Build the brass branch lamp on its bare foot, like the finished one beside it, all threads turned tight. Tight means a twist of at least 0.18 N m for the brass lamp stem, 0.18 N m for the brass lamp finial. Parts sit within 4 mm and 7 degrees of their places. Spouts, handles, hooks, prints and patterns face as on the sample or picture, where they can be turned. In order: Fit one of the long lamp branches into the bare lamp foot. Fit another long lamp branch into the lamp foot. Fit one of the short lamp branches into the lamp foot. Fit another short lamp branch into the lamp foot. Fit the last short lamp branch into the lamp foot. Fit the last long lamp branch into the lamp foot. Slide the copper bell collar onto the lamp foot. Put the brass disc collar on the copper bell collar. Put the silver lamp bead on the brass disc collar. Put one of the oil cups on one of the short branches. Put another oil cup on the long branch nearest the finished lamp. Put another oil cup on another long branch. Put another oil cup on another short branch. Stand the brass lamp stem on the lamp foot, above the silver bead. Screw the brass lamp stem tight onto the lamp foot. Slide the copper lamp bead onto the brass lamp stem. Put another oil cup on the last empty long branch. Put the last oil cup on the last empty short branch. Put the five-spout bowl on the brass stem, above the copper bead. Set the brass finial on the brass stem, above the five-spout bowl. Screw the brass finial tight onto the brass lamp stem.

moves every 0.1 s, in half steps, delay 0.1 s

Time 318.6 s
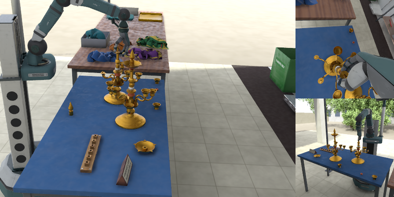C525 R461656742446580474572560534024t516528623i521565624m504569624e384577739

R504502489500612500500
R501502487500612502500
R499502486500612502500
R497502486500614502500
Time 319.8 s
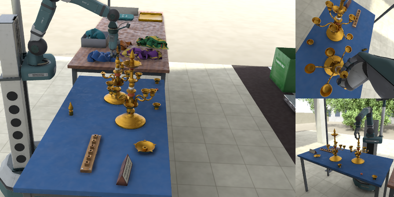C525 R462656741530580552460560431024t517528623i522565624m504569624e370570736

R489502506500608500500
R491502506500588500500
R493502506500564500500t500508498i499495499m500497499
R495502503500534500500t500503500i500498500m500499500
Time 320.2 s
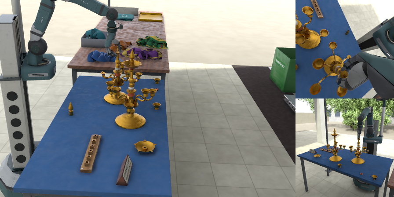C525 R462656740557580519424560474024t517528623i522565624m504569624e368569738

R497502503500512498500t500499500i500501500m500501500
Rt500498500i500503500m500503500
hold
Rm500501500
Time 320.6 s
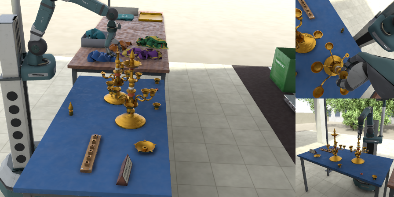C525 R462656741558580514422560482029t517525623i522567624m504570624e368569738

R498500500500496500500
R500500498500476500500
R501500496500452498500
R503500493500424498500
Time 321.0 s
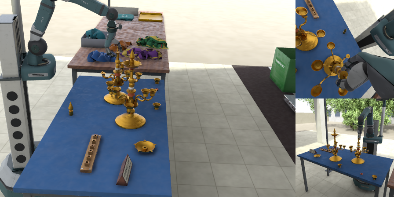C525 R462656741556580521425560472030t518525623i522568624m504571624e368569738

R505500493500400500500
R507502494500390500500t499502500
R507502496500390500500
R508500498500388498500
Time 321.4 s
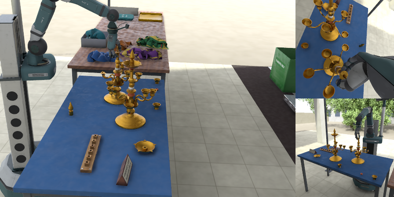C525 R462656741527580554463560429030t518524623i522568624m504571624e370570736

R508500500500388498500t498502499
R508500500500390500500
R509500502500390500500
R507500505500388498500
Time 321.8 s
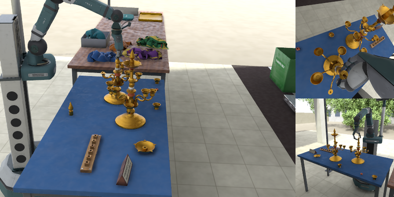C525 R462656741478580556528560426029t517525623i522568624m504571624e376572735

R506500507500388498500t499501500
R506500507500388500500
R504500507500390500500
R502500508500390500500t500501500
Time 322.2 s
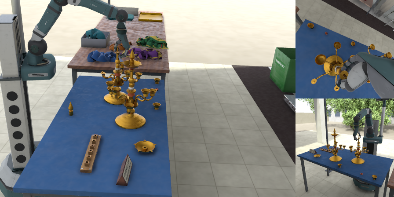C525 R462656742443580521575560473029t516525623i522568624m504571624e382575736

R498500509500390500500
R498502509500390500500
R495500507500390500500
R493500508500390500500
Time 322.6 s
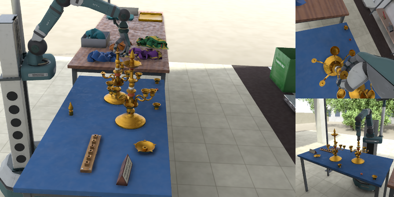C525 R461656742447580472571560538029t517525623i522568624m504571624e384577738

R493500506500390502500t500501501
R493500504500390502500
R492500500500390500500
R492500500500390500500
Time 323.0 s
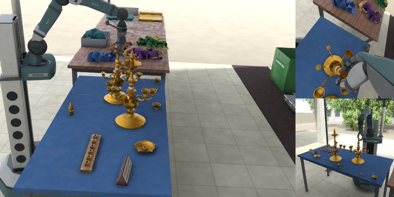C525 R461656741486580441519560578030t517525624i522568624m504571624e382575740

R491500498500390502500
R493500495500390502500t499502499
R493502495500390500500
R495500495500390500500
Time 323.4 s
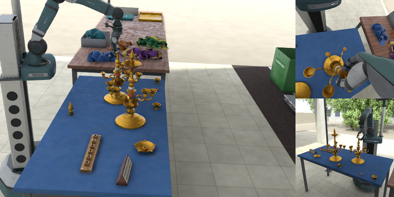C525 R461656741534580450455560566029t518525624i522568624m504571624e376572741

R496500493500394500500
R497500495500414502500
R497500497500438502500
R500500498500466500500t498501499
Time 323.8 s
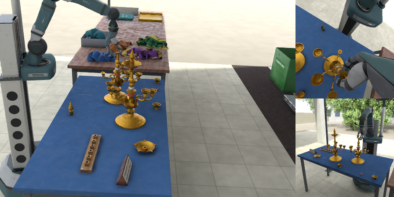C525 R461656741558580485423560520029t518525623i522568624m504571624e370570739

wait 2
Rt497497501i500500501m500497501
R498500500t498503500i499499500m500500501
Rt500514498i499493499m500497500
Rt502525493i499486496m500494498
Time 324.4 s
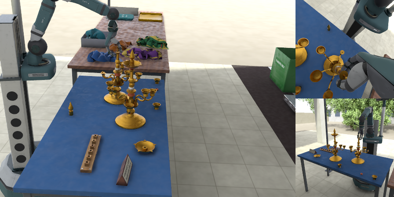C525 R461656741559580491421560512030t516523623i521568625m504569625e369570739

R498500500500504500500t502524493
R497502503500524500500t501520494i499485496m500493498
R497502505500548498500t500517496i499487496m500494498
R500502508500576498500t500515496i499489497
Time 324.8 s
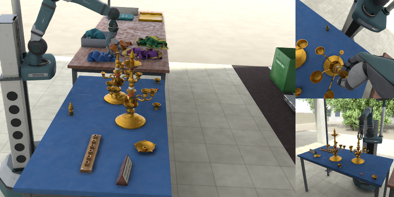C525 R462656741558581486422559518024t516529623i521567625m504568625e370570739

R502502510500600498500t500513497i500492498m501496499
R504502509499610496500t500510498i500493498m501497499
R504502509499612496500t500508499i500494499
R506502507499612496500t500508499m501497499
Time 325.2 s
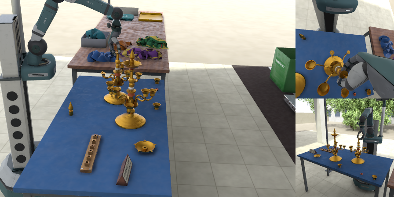C525 R461656741535580452450560563025t516528623i521566625m504569625e375572741

R509502504500612498500i499496499
R511504502500614498500t501508498
R510504500500612498500i499497499
R510504498500612498500t501507499m500497500
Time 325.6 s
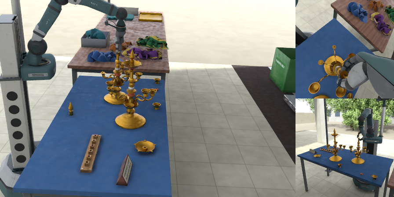C525 R461656741488580441515560578026t515527624i521566625m504569625e381575741

R509504496500612498500t501509499i499496499
R509504494500612500500t501511498i499495499
R508504490500612502500m500497499
R506504489500612502500t501509498i500496499
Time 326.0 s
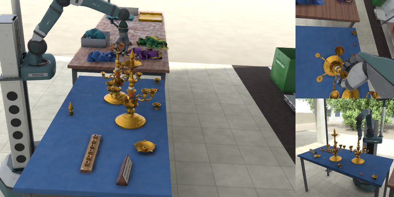C525 R461656742449580469569560541025t515528624i521566625m504569625e384577739

R504504489500612502500t500507498
R501504487500614502500t500506499i500497499m500498499
R499504488500614502500i499497499
R495504489500612502500t500507499
